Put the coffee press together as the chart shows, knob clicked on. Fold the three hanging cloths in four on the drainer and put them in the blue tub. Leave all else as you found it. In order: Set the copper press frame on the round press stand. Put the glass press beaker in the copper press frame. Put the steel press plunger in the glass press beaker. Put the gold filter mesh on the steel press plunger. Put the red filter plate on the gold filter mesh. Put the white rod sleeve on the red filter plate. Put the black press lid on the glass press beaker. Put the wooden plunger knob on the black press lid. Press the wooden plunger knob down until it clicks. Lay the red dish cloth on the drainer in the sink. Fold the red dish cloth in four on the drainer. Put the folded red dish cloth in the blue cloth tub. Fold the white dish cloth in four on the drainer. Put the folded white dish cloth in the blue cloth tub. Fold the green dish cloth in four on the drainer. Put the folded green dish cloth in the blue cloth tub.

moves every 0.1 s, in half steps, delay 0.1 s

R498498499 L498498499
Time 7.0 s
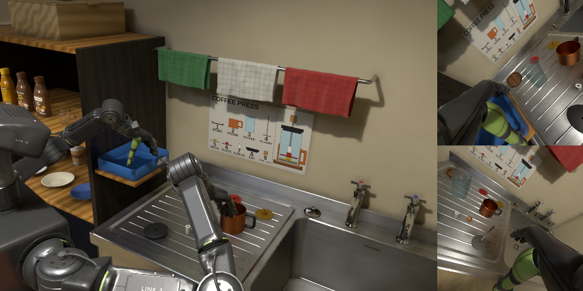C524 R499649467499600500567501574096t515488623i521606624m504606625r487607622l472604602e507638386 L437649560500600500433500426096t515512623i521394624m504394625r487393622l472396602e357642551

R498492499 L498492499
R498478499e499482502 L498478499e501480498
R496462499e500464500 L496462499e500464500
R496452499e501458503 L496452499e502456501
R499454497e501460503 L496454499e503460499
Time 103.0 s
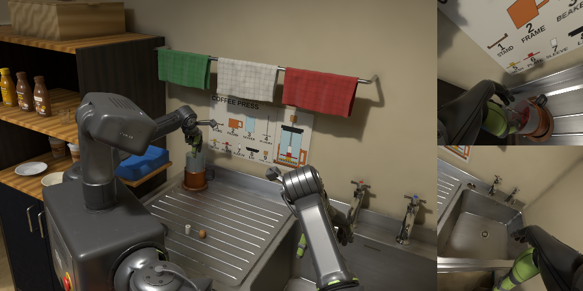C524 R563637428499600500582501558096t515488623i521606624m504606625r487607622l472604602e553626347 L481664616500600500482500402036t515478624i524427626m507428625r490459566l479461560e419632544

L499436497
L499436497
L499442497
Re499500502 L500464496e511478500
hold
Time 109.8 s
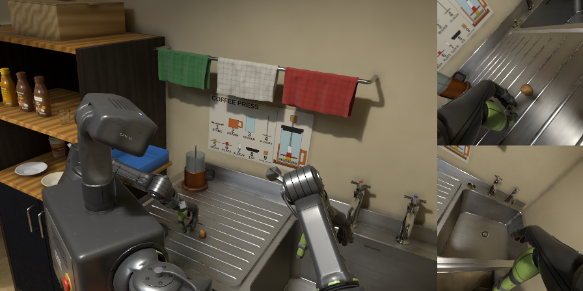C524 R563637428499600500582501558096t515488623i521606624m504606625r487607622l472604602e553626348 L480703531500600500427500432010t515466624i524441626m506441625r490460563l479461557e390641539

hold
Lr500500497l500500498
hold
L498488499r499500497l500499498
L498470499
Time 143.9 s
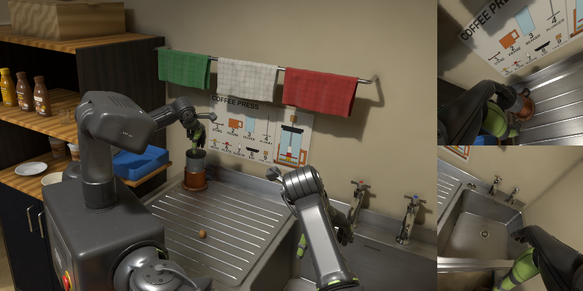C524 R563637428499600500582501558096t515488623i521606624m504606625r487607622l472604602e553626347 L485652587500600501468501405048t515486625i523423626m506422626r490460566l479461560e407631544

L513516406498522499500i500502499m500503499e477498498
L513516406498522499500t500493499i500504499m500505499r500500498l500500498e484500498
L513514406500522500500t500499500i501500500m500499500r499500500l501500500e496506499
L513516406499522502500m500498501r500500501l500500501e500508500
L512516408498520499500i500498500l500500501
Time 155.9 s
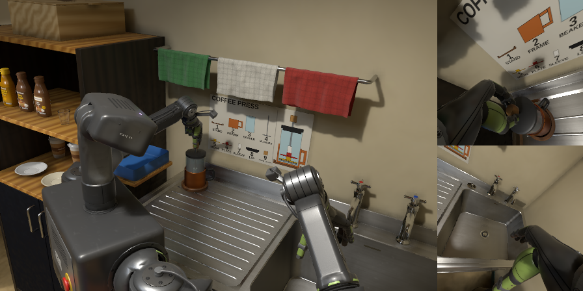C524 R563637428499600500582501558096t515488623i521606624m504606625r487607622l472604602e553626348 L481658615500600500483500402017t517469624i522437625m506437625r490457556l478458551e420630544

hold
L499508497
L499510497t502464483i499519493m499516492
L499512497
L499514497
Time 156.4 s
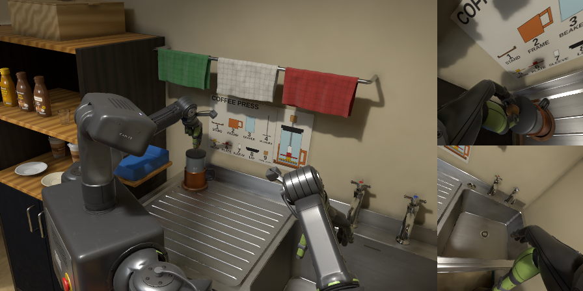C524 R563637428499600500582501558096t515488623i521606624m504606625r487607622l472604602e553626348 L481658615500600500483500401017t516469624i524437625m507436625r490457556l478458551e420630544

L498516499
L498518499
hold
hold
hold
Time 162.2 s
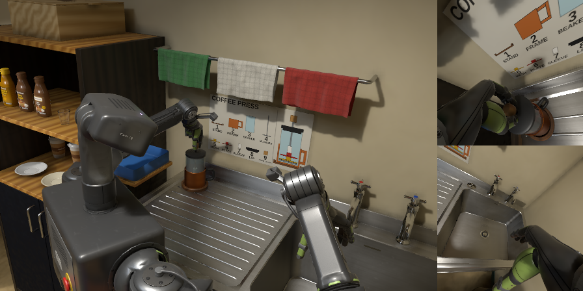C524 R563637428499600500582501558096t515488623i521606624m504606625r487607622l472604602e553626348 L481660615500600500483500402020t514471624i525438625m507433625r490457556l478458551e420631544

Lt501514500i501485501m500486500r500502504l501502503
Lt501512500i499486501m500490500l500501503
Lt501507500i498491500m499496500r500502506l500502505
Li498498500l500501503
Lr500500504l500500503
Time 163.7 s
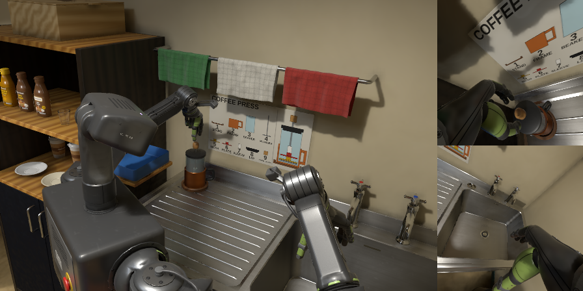C524 R563637428499600500582501558096t515488623i521606624m504606625r487607622l472604602e553626348 L481648616500600500483500402044t515483624i524424626m506424625r490460566l478461560e423625544

hold
Lt505498500i500496500m500499500
Lt529483498i501484500m500487502r500501506l501500501
Lt549462486i502456490m500461500r498493531l500500514
Lt546443469i502448479m499442489r494452552l492478540
L499496497t518437457i501459477m498444476r491408531l480435536
Lt490449463i500480486m498465478r495412500l481421507
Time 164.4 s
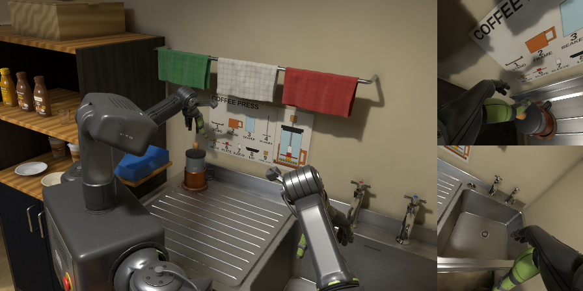C524 R563637428499600500582501558096t515488623i521606624m504606625r487607622l472604602e553626348 L481648616500600500483500401048t572436603i526373612m506372621r484433616l476450593e423625544

Lt486473480i500491491r500450482l489447487
Lt492493496i499500500m500497497l499483489
Lt499508507i494521517m499522516r501505503l501499499
Lt494522513i491554528m499569520r503545516l503519511
Lt483534511i492579520m501598486r506586496l511560507
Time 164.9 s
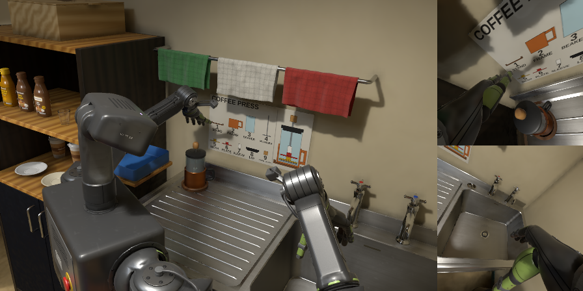C524 R563637428499600500582501558096t515488623i521606624m504606625r487607622l472604602e553626348 L481648616500600500483500402025t559401578i524366607m504355609r482363606l460384591e423625544

Lt470541500i498566505m503577457r506582459l516572479
Lt471536493i501537496m502533458r504545448l512550461
Lt482521493l509516465
Lt492509497i500504499m500502493
Lt496504498m500500495r500500497l501500494
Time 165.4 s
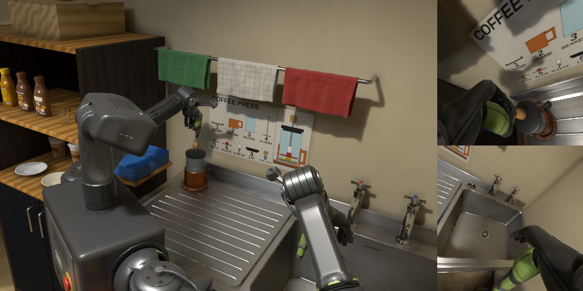C524 R563637428499600500582501558096t515488623i521606624m504606625r487607622l472604602e553626347 L481648616500600500483500402000t524453582i517450625m506456579r490460568l478462563e423625544

L497498497504500500500
L498500495510500497500
L498502495512500496500
L498502495512500496500
L498502495513500499500
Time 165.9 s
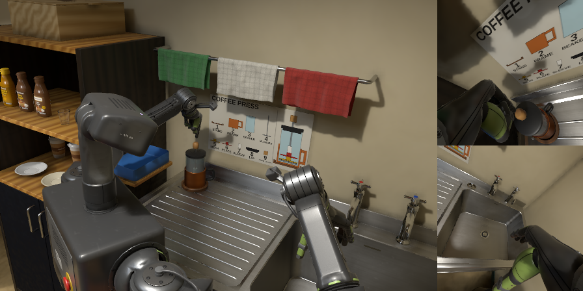C524 R563637428499600500582501558096t515488623i521606624m504606625r487607622l472604602e553626348 L481648615501600506483506402000t521456580i517452625m506456575r490460566l478462560e419627544

L498504495513500499500
L498502495514500497500
L498502495514502497500
L498502495512502496500
L498504495511500498500
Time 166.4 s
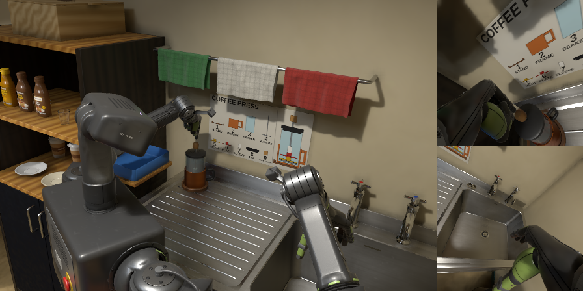C524 R563637428499600500582501558096t515488623i521606624m504606625r487607622l472604602e553626348 L481650615504598520482520404000t521456580i517452625m506456575r490460566l478462560e411631544

L500506496510500497500e486502499
L500512496
L499510497503500499500
hold
hold
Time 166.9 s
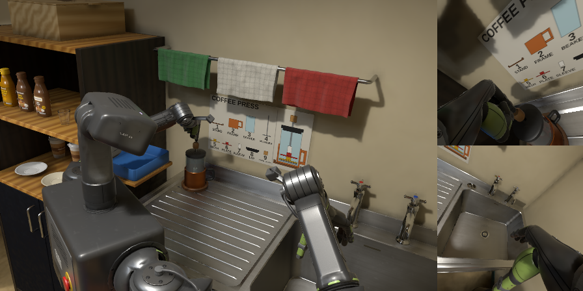C524 R563637428499600500582501558096t515488623i521606624m504606625r487607622l472604602e553626347 L481653615505597526483526405000t521456580i517452625m506456575r490460566l478462560e409632544

hold
hold
L499500497
L499504497
L497506497
L497506497
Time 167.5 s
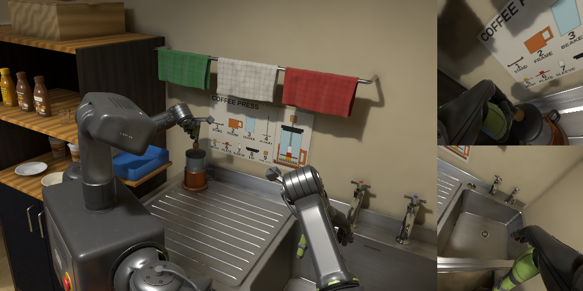C524 R563637428499600500582501558096t515488623i521606624m504606625r487607622l472604602e553626347 L481653615505596526483526405000t521456580i517452625m506456575r490460566l478462560e408632544

L499508497
L498512499
L498514499
L498518499
L498522499
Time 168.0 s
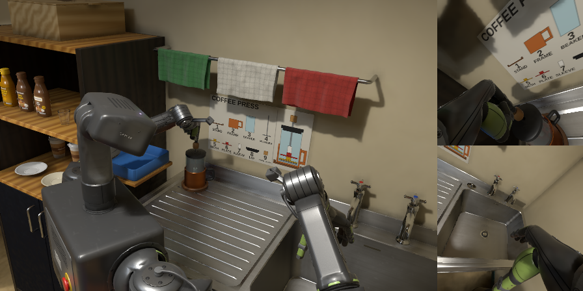C524 R563637428499600500582501558096t515488623i521606624m504606625r487607622l472604602e553626348 L481653615506596527483527405000t521456580i517451625m506456575r490460566l478462560e408632544

L496524500i500502499
L496528500
L497532501
hold
Li500500501
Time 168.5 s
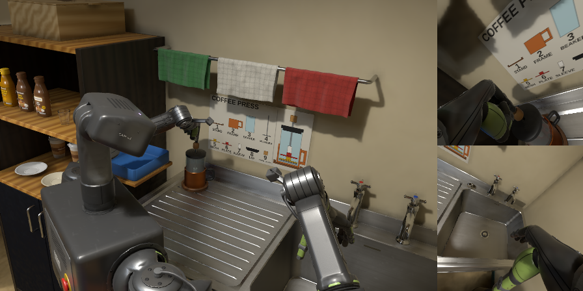C524 R563637427499600500582501558096t515488623i521606624m504606625r487607622l472604602e553626348 L481653615507596528483529406000t521456580i517450625m506456575r490460566l478462560e408633544

hold
Li501503499
Li501506498
L494532504
L495536502i500502499
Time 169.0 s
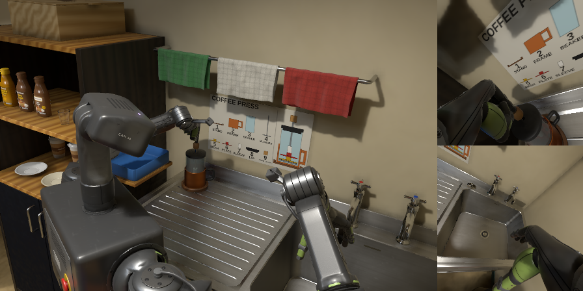C524 R563637427499600500582501558096t515488623i521606624m504606625r487607622l472604602e553626348 L481654615507596528483529406000t521456580i517452624m506456575r490460566l478462560e408633544

L495538502
L495542502
L495544502
L495548502
L494548504
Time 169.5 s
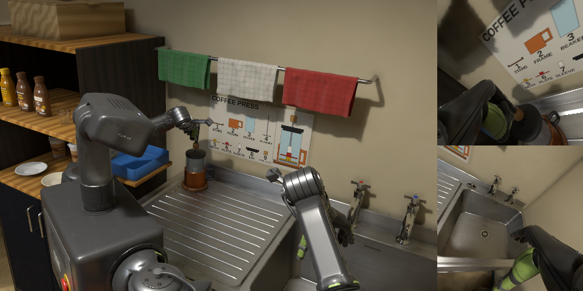C524 R563637427499600500582500558096t515488623i521606624m504606625r487607622l472604602e553626348 L481654615508595529483530406000t521456580i517453624m506456575r490460566l478462560e407633543

hold
Li500501500
hold
Li500501500
Li500503499
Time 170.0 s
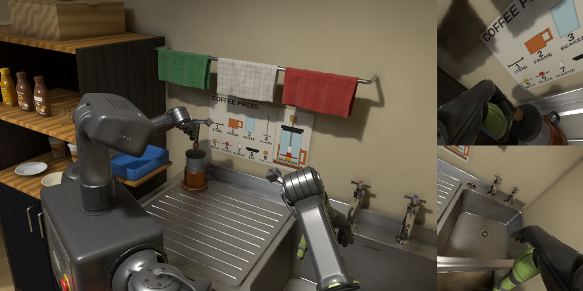C524 R563637427499600500582500558096t515488623i521606624m504606625r487607622l472604602e554626348 L481654615508595529483530406000t521456580i517450625m506456575r490460566l478462560e407633543

Li501504499
L496538505i501505498
L498526506i501506498
L499512504i501507498
L499500502
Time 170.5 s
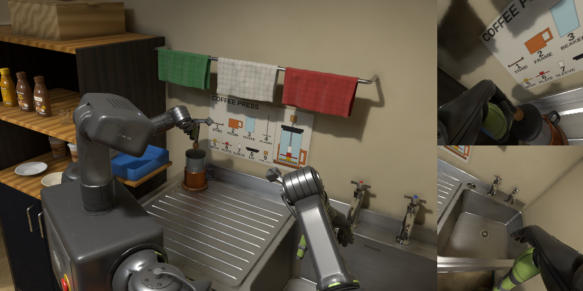C524 R563637428499600500582501558096t515488623i521606624m504606625r487607622l472604602e554626348 L481653615506596527483528405000t521456580i517452625m506456575r490460566l478462560e408633544

L500490500494500504500
L499484497492500503500i500503499
L497482497490500503500i500501500
L499484497489500502500i500499501
L501488498489500502500i500498501
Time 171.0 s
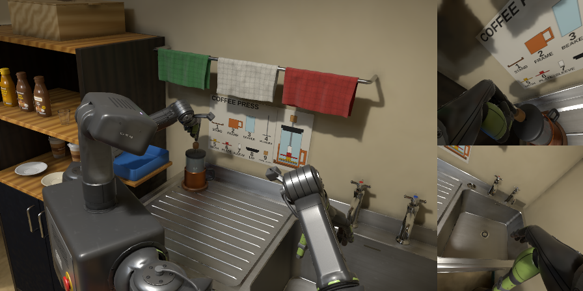C524 R563637428499600500582501558096t515488623i521606624m504606625r487607622l472604602e553626347 L481651615504598519482520404000t521456580i518456623m506456575r490460566l478462560e412631544

L500490500489500502500i499497501
L499490502489500502500i499497501
L500490500489500502500
L499490497489500502500
L499490497489500502500
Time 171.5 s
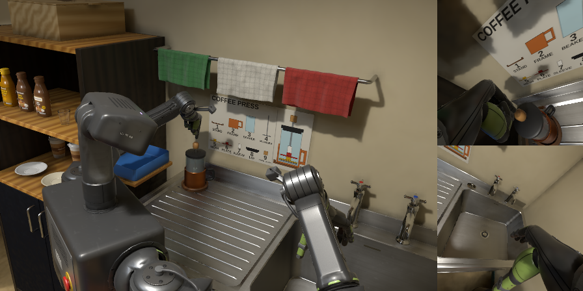C524 R563637428499600500582501558096t515488623i521606624m504606625r487607622l472604602e553626347 L481649615502600507482508402000t521456580i517452624m506456575r490460566l478462560e418628544

L500490500490498503500
L501492498490500503500
L501492498493500502500
hold
hold
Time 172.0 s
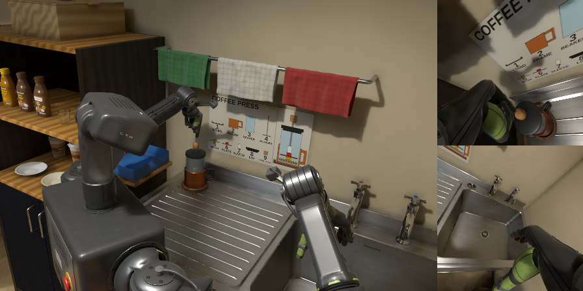C524 R563637428499600500582501558096t515488623i521606624m504606625r487607622l472604602e553626347 L481648615500600500482500402000t521456580i517452625m506456575r490460566l478462560e423625544

hold
Lt500499505i499494502m500500502
Lt499505525i500477505m499498518
Lt496527541i502461504m499481539
Lt495551534i505455498m500449544
Lt496546516i503467496m501447529l501499500
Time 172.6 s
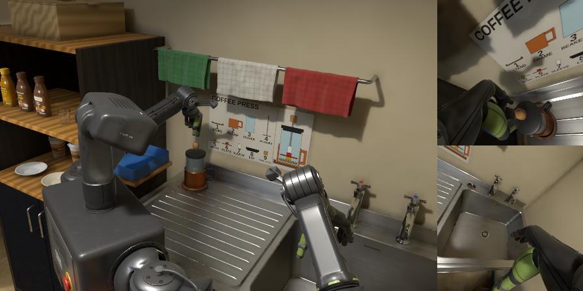C524 R563637428499600500582501558096t515488623i521606624m504606625r487607622l472604602e553626347 L481648615500600500482500402022t518471616i518422629m505446607r490460566l478462560e423625544

Lt498529501i504480496m501460509
Lt499512498i504490497m501482500
hold
hold
Li500499500
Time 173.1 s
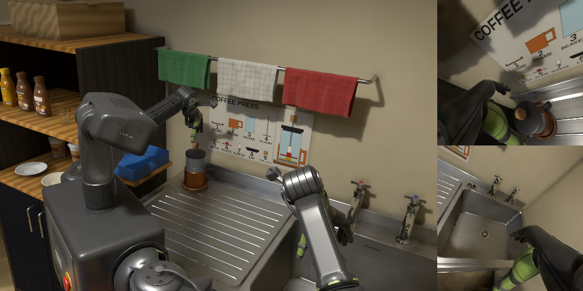C524 R563637428499600500582501558096t515488623i521606624m504606625r487607622l472604602e553626347 L481648615500600500482500402096t515512623i524394624m506394625r490460566l479461560e423625544

hold
hold
L497502497t500487501i500510501m500508500
L497506497t500482502i500512501m500512500
L497508497t500484501i500513500m500512500
L498508495t500487500i500512500m500512500
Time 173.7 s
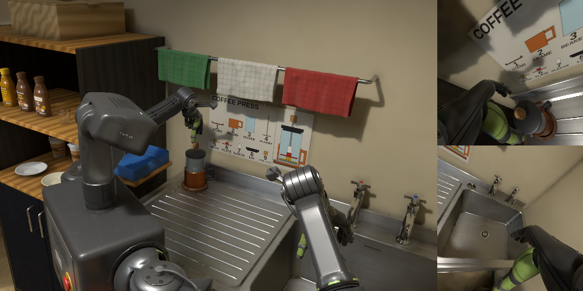C524 R563637428499600500582501558096t515488623i521606624m504606625r487607622l472604602e553626347 L481649615500600500482500402074t515496624i524407625m506405625r490460566l479461560e422626544

L498508495t500489500i500512500m500512500
L499508497t500489500i500512500m500512500
L500506496t500490500i500512500m500512500
L500506496t500501500i500501500m500501500
L499508497t501492498i500504499m500504499r500500499l500500499
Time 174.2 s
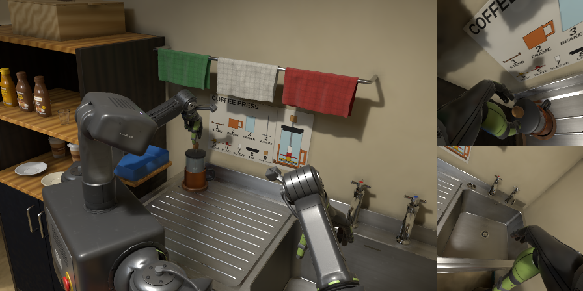C524 R563637428499600500582501558096t515488623i521606624m504606625r487607622l472604602e553626347 L481652615500600500482500402043t515482624i524424625m506422625r490460566l479461560e421628544

L497508497t500498500i500504500m500505500r501500500l501500500
L497508497t500497500m500504500
L499506497t500502501i500499501r500500501
L499506497t501487498i499505499m500505499r500500499l500500499
L500508496t500501500i500501500m500500501r499500500l499500500
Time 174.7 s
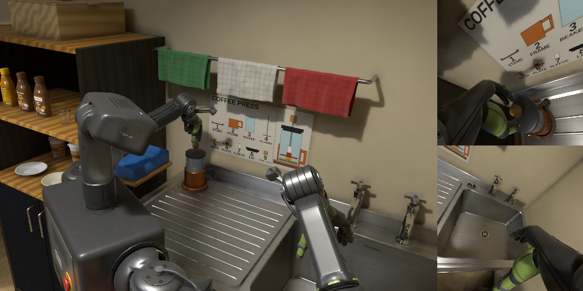C524 R563637428499600500582501558096t515488623i521606624m504606625r487607622l472604602e553626347 L481655615500600500482500402034t515476624i523428625m506427625r490460566l479461559e420629544

L499508497t500503500m500501500e499496502
L499508497l500500501
L497506497
L500506496l501500500
hold
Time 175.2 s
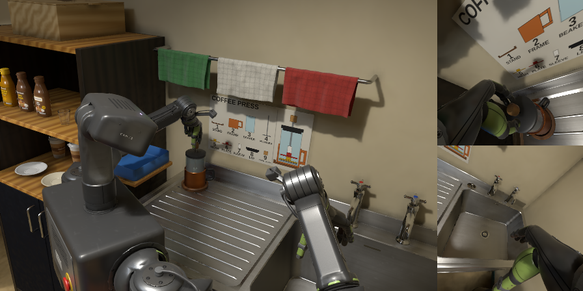C524 R563637428499600500582501558096t515488623i521606624m504606625r487607622l472604602e553626348 L481658615500600500482500402036t515479624i524428626m506428625r490460566l478461560e419629544

hold
L499498497
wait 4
Lt500496501i500505500m500504501
hold
Lt500495500i500506500m500505500
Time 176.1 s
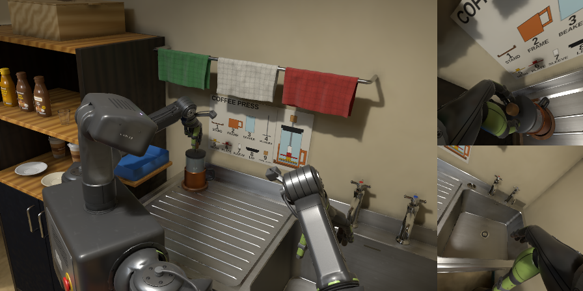C524 R563637428499600500582501558096t515488623i521606624m504606625r487607622l472604602e553626348 L481658615500600500482500402030t515476625i524432626m506431626r490460566l479461560e419629544

Lt500494500i500506500m500506500
Lt500494500i500506500m500506500
Lt500495500i500506500m500505500
Lt500497499i500503499m500502499
Lt501490497i499505498m500504498r500500498l500500498
Lt501483495i498507497m500507497r500500497
